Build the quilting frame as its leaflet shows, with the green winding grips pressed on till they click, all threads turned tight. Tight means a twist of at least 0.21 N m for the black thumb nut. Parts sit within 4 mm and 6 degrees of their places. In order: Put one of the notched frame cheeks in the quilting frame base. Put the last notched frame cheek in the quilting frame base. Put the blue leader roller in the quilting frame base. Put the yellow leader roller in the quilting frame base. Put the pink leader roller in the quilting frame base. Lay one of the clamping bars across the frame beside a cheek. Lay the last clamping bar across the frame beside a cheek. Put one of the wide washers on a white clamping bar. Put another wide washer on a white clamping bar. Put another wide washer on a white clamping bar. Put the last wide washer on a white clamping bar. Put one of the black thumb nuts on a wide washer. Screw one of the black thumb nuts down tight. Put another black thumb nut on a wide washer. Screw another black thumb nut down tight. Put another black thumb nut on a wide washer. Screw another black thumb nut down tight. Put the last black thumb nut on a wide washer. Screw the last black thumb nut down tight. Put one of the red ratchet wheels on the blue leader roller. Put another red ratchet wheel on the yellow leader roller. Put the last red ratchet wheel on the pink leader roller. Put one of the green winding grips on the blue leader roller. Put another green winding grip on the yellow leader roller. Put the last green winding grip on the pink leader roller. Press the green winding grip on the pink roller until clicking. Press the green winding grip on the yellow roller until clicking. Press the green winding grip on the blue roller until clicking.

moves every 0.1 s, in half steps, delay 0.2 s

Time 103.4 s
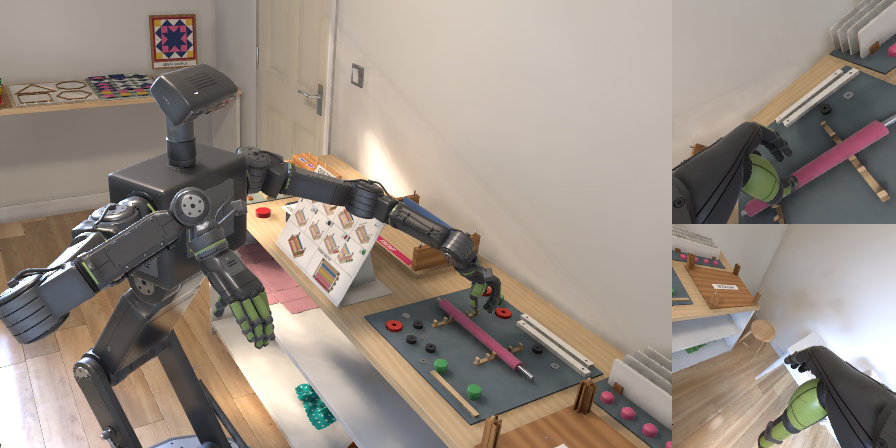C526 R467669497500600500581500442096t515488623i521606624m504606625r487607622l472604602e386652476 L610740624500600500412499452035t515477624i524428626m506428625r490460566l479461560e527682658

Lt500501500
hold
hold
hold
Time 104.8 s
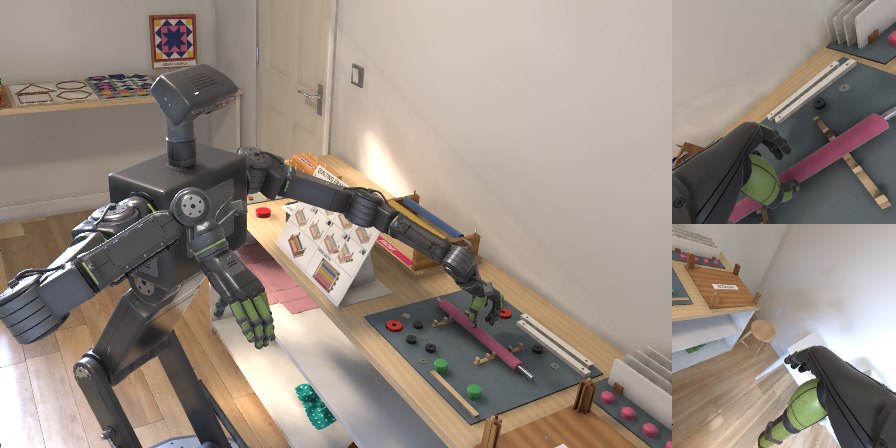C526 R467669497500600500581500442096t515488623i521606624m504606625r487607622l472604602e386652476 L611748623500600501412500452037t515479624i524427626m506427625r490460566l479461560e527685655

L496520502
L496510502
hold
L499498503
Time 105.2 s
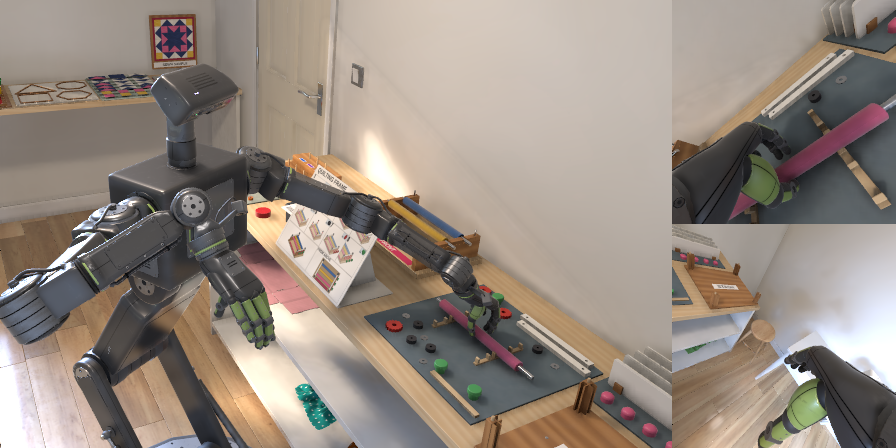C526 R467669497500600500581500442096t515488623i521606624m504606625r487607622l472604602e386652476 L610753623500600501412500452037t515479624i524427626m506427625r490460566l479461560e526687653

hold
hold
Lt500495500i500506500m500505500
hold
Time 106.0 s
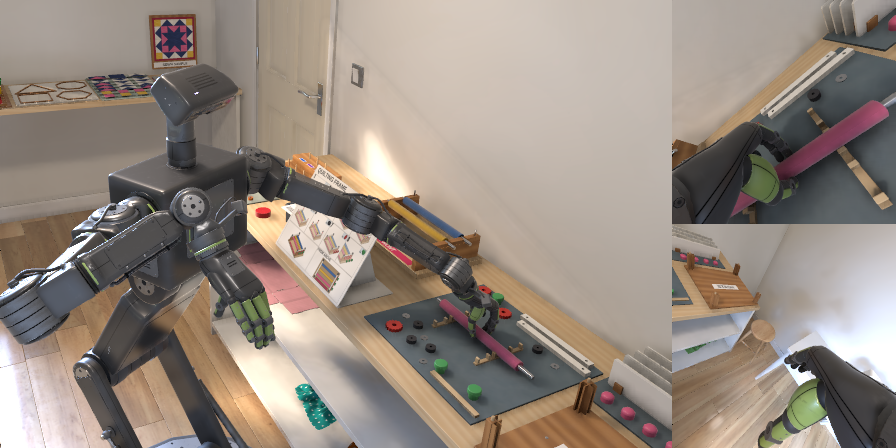C526 R467669497500600500581500442096t515488623i521606624m504606625r487607622l472604602e386652476 L611754623500600501412500452027t515476624i524434626m506432625r490460566l479461560e526687653

Lm500505500
Lm500505500
Lt500498500m501500500
Lt500493499i499503500m500502499r500500499l500500499
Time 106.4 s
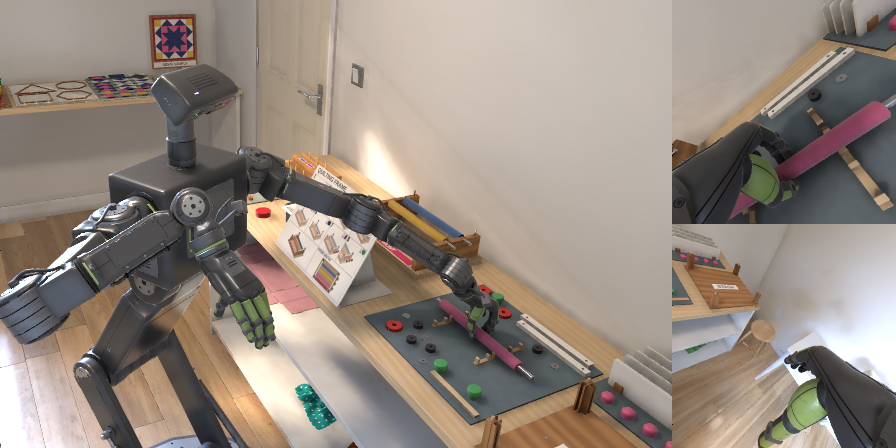C526 R467669497500600500581500442096t515488623i521606624m504606625r487607622l472604602e386652476 L611753624500600501412500452026t515478625i524436625m507437626r490460566l479461560e526687653

Lt501487498i499505499m500504498r500500497l500500498
Lt501485497i499507499m499507497l501500497
Li499507498r500500497
Lt501485497i499509498m499509497r500500497l501499497
Lr500500497
Lt501485496r500500497l500500498
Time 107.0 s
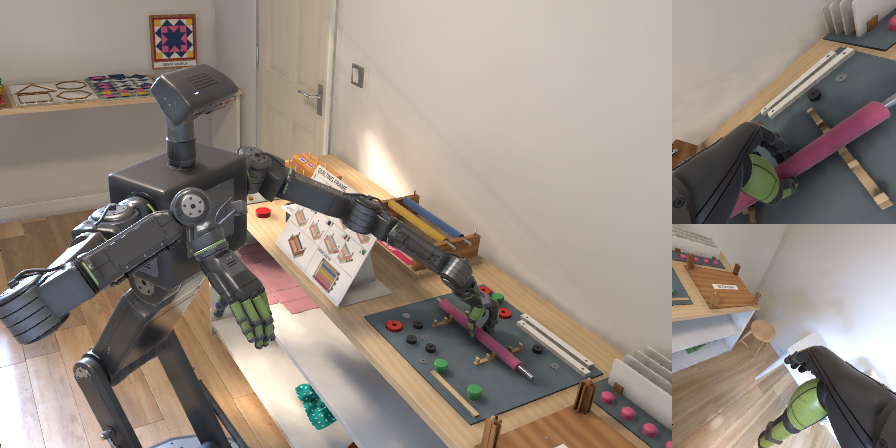C526 R467669497500600500581500442096t515488623i521606624m504606625r487607622l472604602e386652476 L611753623500600501412500452023t515475624i524437625m506437625r490460563l479461557e526687653

Lr500500497l500500498
L497494499
L497478499r500499497l500499498
L498456501
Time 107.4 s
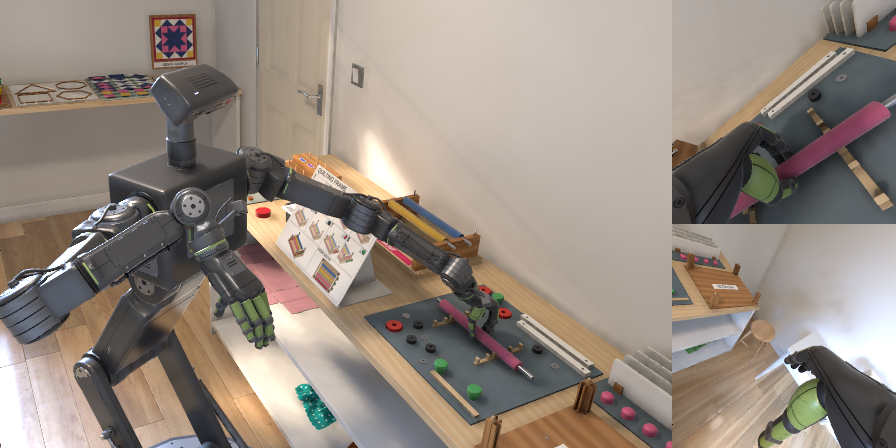C526 R467669497500600500581500442096t515488623i521606624m504606625r487607622l472604602e386652476 L611753623500600501412500452023t515475625i524438626m506438626r490460560l479461554e526687653

L496438502
L495430503r499499499l500499499e507468523
L482418504
L465410506
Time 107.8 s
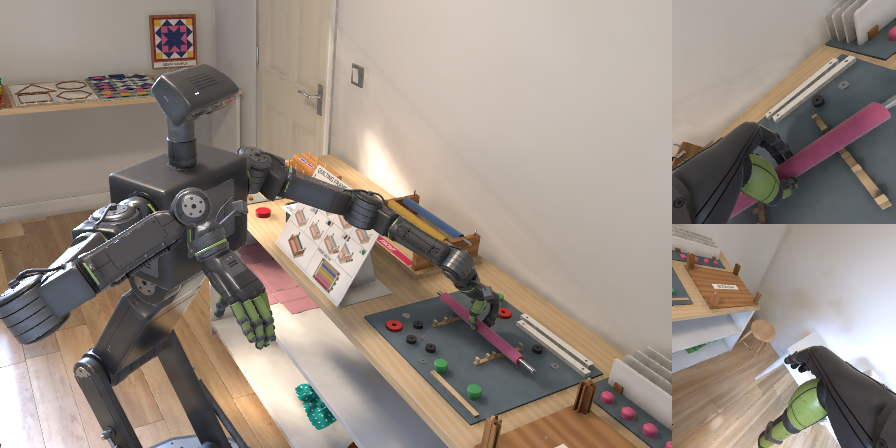C526 R467669497500600500581500442096t515488623i521606624m504606625r487607622l472604602e386652476 L610744623500600501412501452023t515476624i524438626m506438626r491459557l479460552e527682658

L453404508m500507497r500498499l500499499
L449404509
L449404509
L455408509e499464530
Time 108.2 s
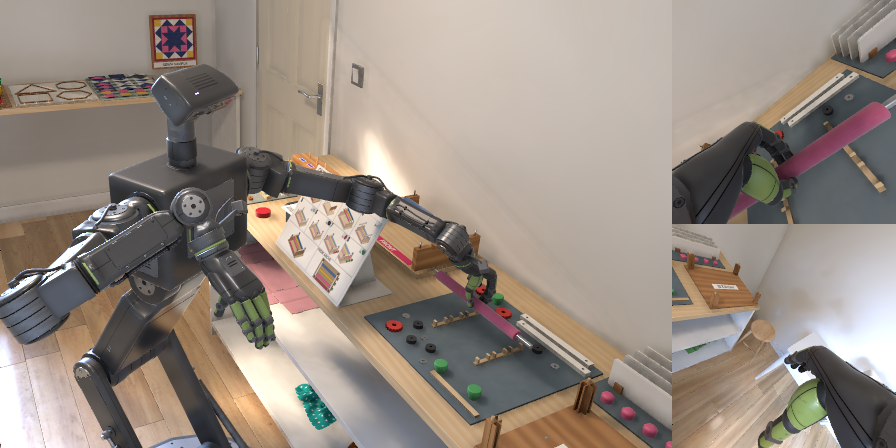C526 R467669497500600500581500442096t515488623i521606624m504606625r487607622l472604602e386652476 L603726625501600501412501452023t515476624i524438626m506438626r490458556l478458551e527676670

L465428506e499470521
L473450504e499482512
L485474501e501492502
hold
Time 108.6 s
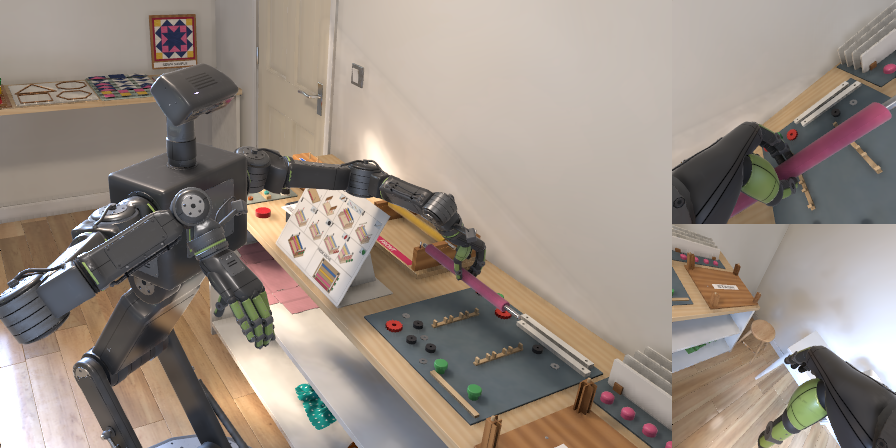C526 R467669497500600500581500442096t515488623i521606624m504606625r487607622l472604602e386652476 L594709626501600500412501452023t515476624i524438626m506438626r490457556l478458551e526670675

hold
hold
hold
L496496502500498500500 B497504500
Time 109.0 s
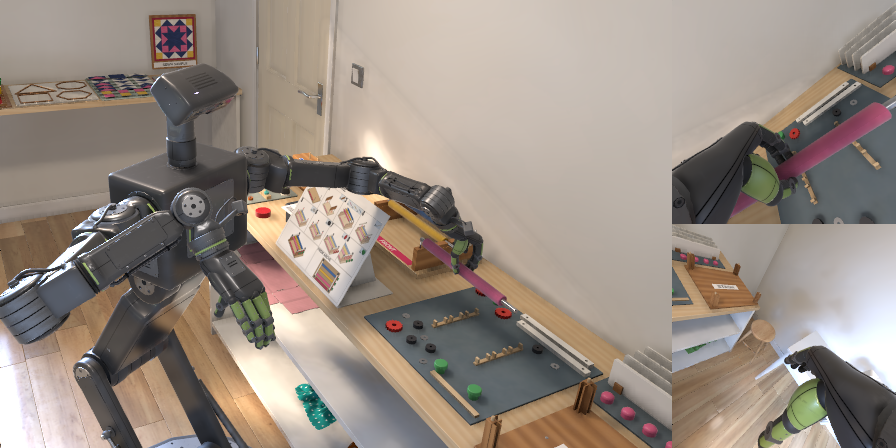C526 R467670497500600500581500442096t515488623i521606624m504606625r487607622l472604602e386652476 L593707626500600500412500452023t515476624i524438626m506438626r490457556l478458551e526669675

B492510500
L498496505 B485518500
B479525500
B474531499
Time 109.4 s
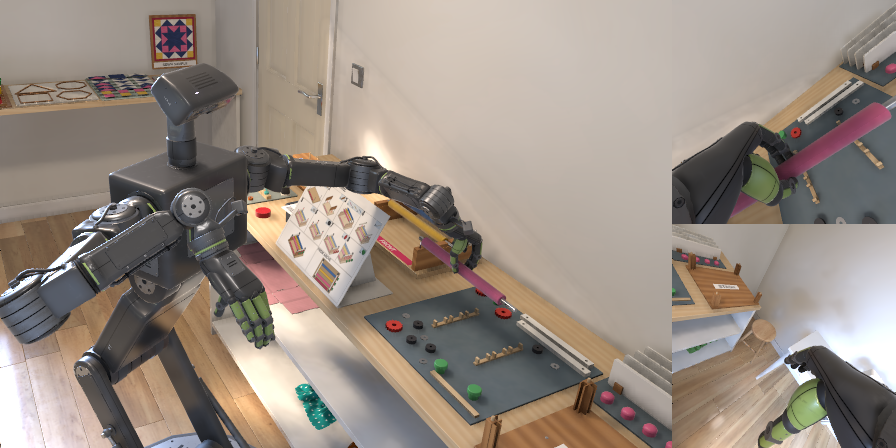C526 R467670501500600500581500442096t515488623i521606624m504606625r487607622l472604602e385652481 L593707630500600501413501451023t515476624i524438626m506438626r490457556l478458551e525669681

B469537499
B465542499
B462546500
B459549499
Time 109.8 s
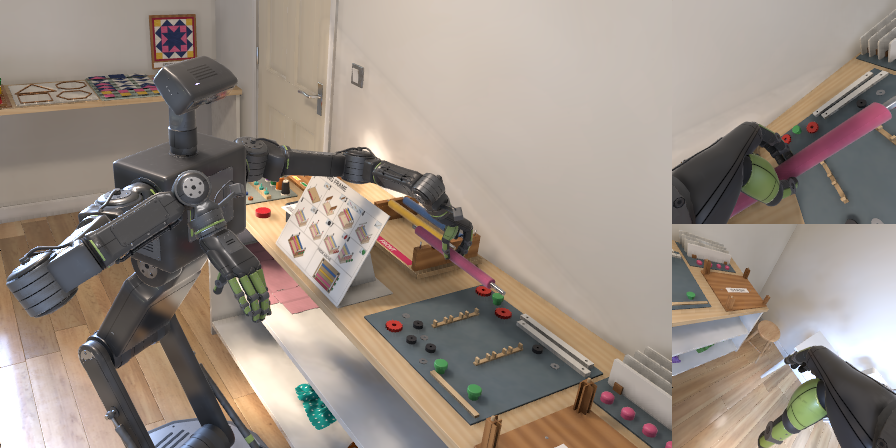C526 R463669522500600500581500441096t515488623i521606624m504606625r487607622l472604602e382652501 L589707651500600501413500451023t515476624i524438626m506438626r490457556l478458551e522669701

B457551499
B456553499
B456553500
B456553499
